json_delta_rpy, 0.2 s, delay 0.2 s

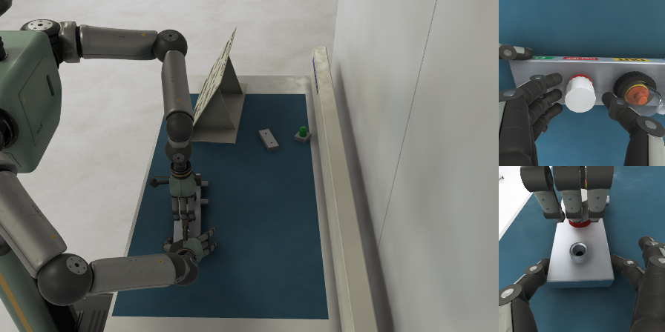R 466 -58 933, -10 86 -50, 99 12 0, 73, tips 0 -48 145, 23 78 145, 0 42 146, -23 78 145. L 456 30 976, -1 1 -100, -4 100 1, 52, tips 0 36 145, 23 -33 146, 0 -34 147, -23 -33 146. Base. Camera 687 -1052 2095, -3 75 -66, 100 2 -1

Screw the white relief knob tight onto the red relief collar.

{"right": {"grip": 0.46}, "left": {"rotation": {"roll": 0.1, "pitch": 0.0, "yaw": 7.4}}}
